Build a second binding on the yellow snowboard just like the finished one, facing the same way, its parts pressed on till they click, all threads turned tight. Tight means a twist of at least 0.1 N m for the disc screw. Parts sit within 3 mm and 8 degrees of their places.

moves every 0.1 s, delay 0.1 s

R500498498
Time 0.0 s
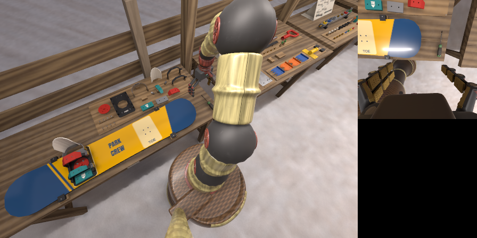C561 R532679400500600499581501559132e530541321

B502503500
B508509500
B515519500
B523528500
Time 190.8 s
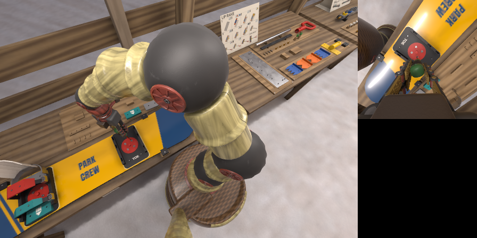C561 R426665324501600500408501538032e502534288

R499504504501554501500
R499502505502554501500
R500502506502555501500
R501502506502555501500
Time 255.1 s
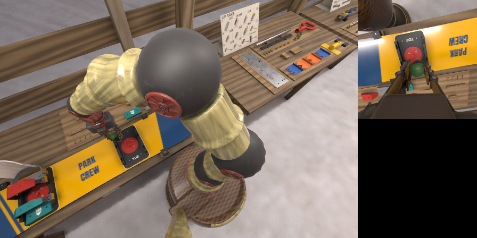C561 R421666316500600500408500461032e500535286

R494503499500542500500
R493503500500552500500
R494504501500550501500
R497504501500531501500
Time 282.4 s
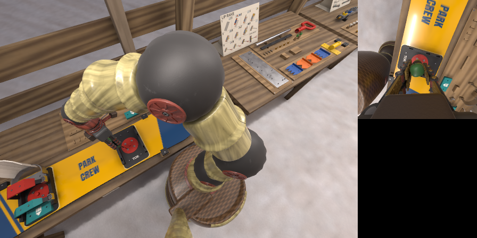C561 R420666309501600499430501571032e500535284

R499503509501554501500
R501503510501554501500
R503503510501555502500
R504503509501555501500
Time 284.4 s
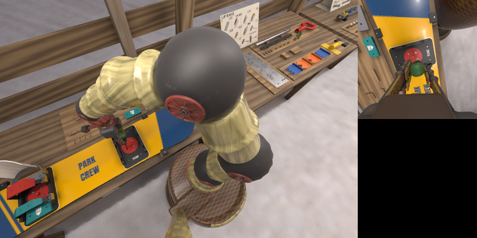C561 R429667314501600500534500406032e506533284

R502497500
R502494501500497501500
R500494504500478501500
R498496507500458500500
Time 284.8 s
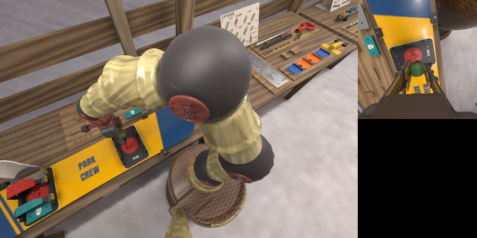C561 R430666314500600500536500407032e508533283

R496498508500449499500
R494498507500447500500
R493498505500447500500
R492498503501447501500
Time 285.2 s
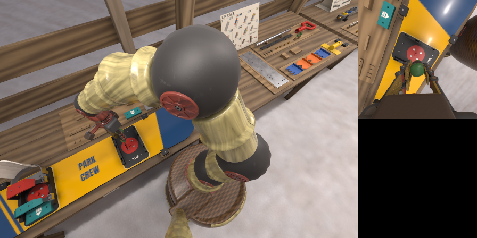C561 R427665317501600499592499460032e505534285

R491498501501446501500
R492498499500446500500
R492498498500447500500
R492498496500447500500
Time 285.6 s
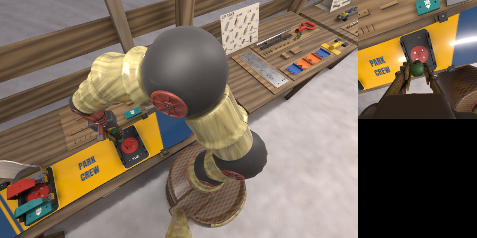C561 R423665317500600500592500538032e502534286

R494498493500447500500
R495498492500447500500
R497498491500447501500
R498498490500447501500
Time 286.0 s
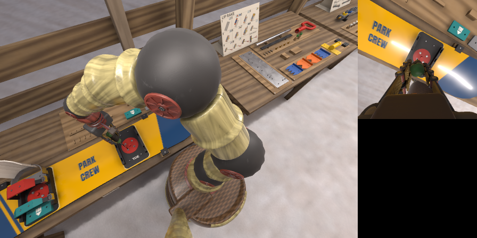C561 R419665315500600500538500593032e500535286

R500498490501447500500
R502498490501446500500
R505498490500446500500
R506498491500447500500
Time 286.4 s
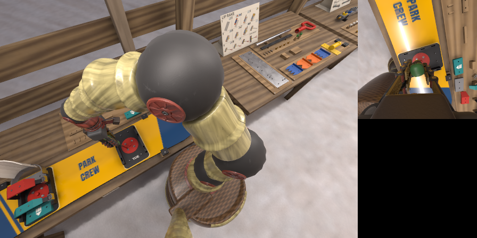C561 R419665310500600501460499592032e501535284

R508498492500447500500
R509498493500447500500
R510498495500447500500
R511498497500447500500
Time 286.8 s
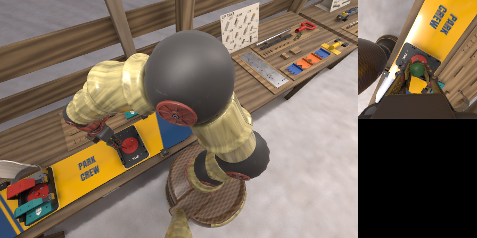C561 R422665308500600500411500545032e503534283

R511499499500447500500
R511499501501450500500
R508502501501468500500
R503505500500492500500
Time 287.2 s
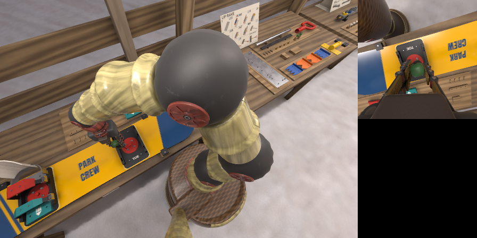C561 R426665307499600500407499463032e506533282

R497504499500521499500
R493502499500542500500
R492502500500552500500
R492502502500554501500
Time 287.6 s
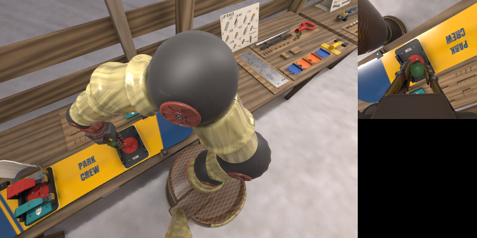C561 R424666307501600500400501499032e504534283

R493502505500554501500
R494502506500554501500
R495502508500555501500
R497503508500555501500
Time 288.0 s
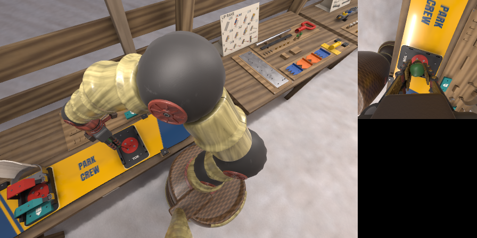C561 R420666309501600500423501563032e501535284

R499503509501554501500
R501503509501554501500
R503503510500555501500
R504503510500555501500
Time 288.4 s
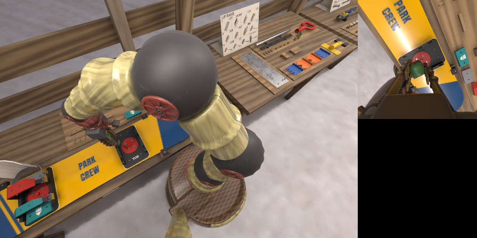C561 R419666313501600500501500600032e499535285

R506503509501554501500
R508503507501554500500
R510503506501555500500
R511503504500555500500
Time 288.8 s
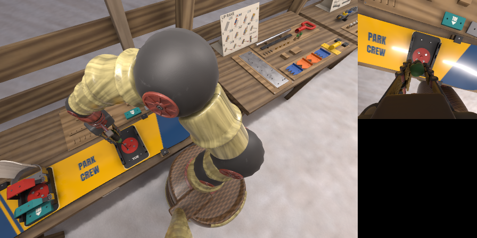C561 R420666317501600500573500569032e499535286

R512503502500554501500
R512503500500554501500
R511503498500555501500
R510503497500555501500
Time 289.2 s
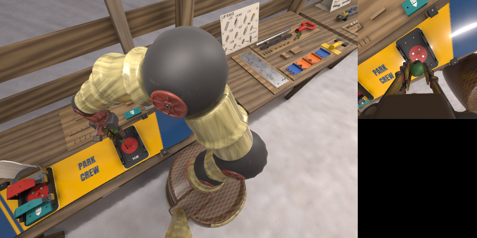C561 R424666318501600500600499507032e502535286

R509503495500555501500
R509503494500555501500
R507503492501555502500
R506503492501551502500
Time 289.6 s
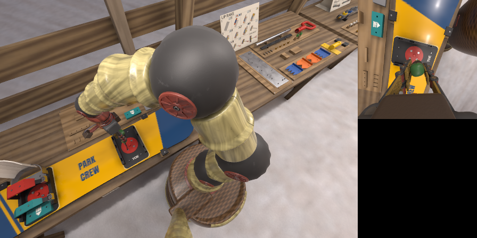C561 R428666316502600499567498426032e504534285

R503503495501532502500
R501503499501513501500
hold
hold
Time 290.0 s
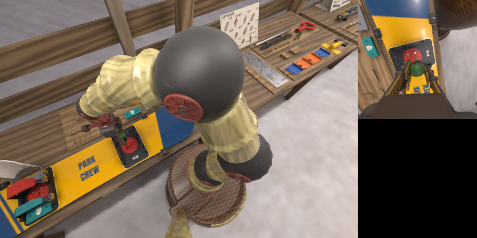C561 R429666314501600499535498406032e505534285

R501499501
R500496502502497502500
R499495504501478502500
R497495506500458501500
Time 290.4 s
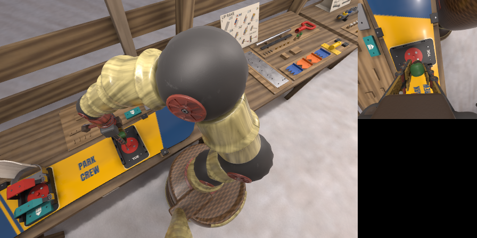C561 R429666315500600500540500408032e507533284

R496497507500449500500
R494498507500447500500
R492498505501447500500
R492498502501447500500
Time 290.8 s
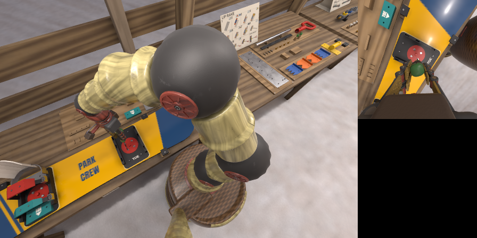C561 R426665317500600500592500461032e505534285

R492498500501447500500
R492498498500447500500
R492498497500447500500
R492498495500447500500
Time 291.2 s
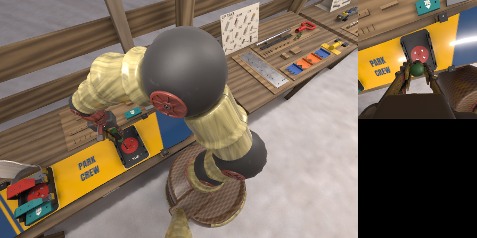C561 R423665317500600500596500528032e502534286

R494498493500447500500
R496498491500447500500
R498498491500446500500
R499498490500446500500
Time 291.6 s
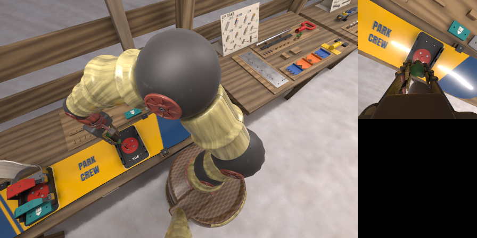C561 R419665314500600500538500593032e500535286

R501498490500447500500
R503498490500447500500
R505498490500447500500
R507499491500447500500
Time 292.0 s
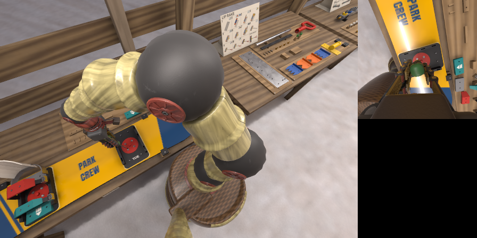C561 R419665310500600500460500592032e501535284

R508499493500447500500
R509498494500447500500
R511498496500447500500
R512498498500447500500
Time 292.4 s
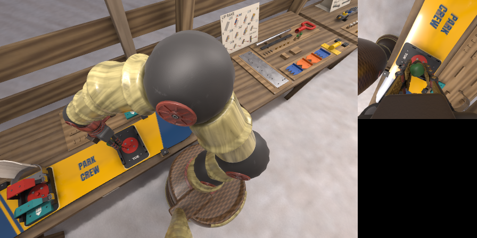C561 R422665307500600500411500545032e503534283

R511498500500446500500
R511499501500450500500
R507502501500469500500
R502505500500493500500
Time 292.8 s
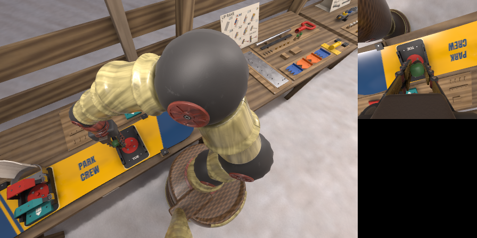C561 R426666307500600499407500464032e506533282

R497504499500522500500
R493503498500544500500
R491503500500555500500
R491503502500558501500
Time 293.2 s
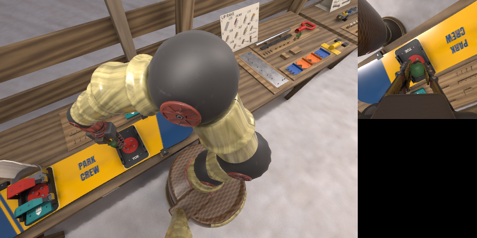C561 R424666307500600500400500492032e504534283

R493503504500558501500
R494503506500558501500
R496503508500558501500
R497503509500558501500
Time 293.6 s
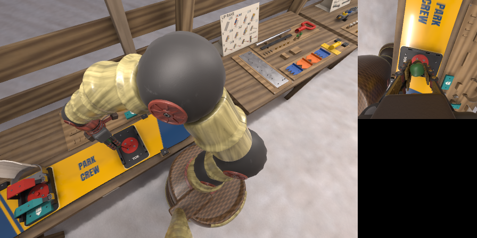C561 R420666309500600500428500569032e501535284

R499503509500558501500
R501503510500558501500
R503503510500558501500
R505503510500559501500
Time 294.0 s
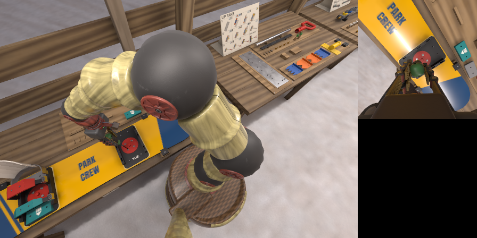C561 R419666313501600500504500600032e498535285

R507503508501559501500
R509503507501558501500
R510503505501558501500
R511503504500558501500
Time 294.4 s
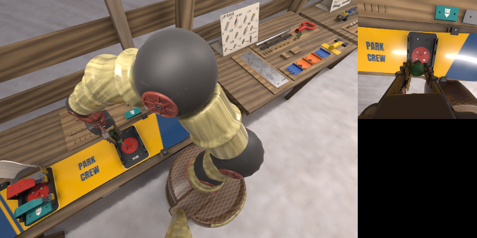C561 R421667317501600500584499554032e499535287

R512503502501558502500
R513503499501559502500
R513501496500558501500
R511500495499554500500
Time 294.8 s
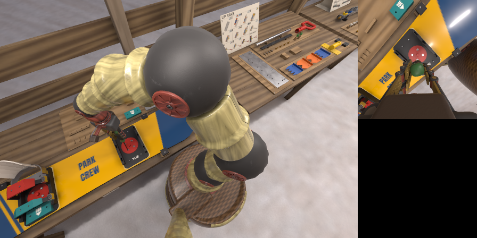C561 R426667318500600500596500471032e502535286

R506500497499534500500
R502500499499513500500
R501500499500503501500
hold
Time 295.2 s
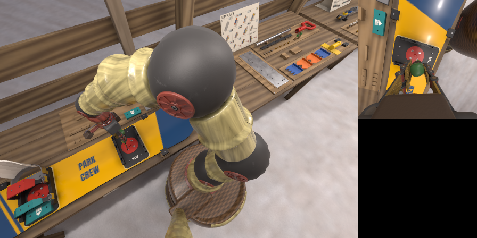C561 R428667317502600500577499436032e504534285

hold
R503500498500515501500
R506500496499529501500
R506500495500535501500
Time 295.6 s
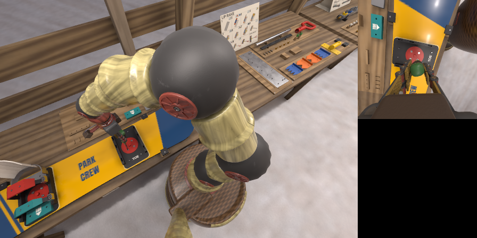C561 R428667316501600500567499425032e504534285

R505500494500534501500
R503500496500521501500
R501500499500508501500
hold
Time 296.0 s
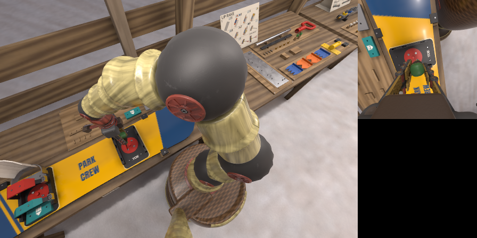C561 R430667314501600500535500406032e506534284

hold
R501500497501515501500
R502500494501529501500
R501500493501535501500
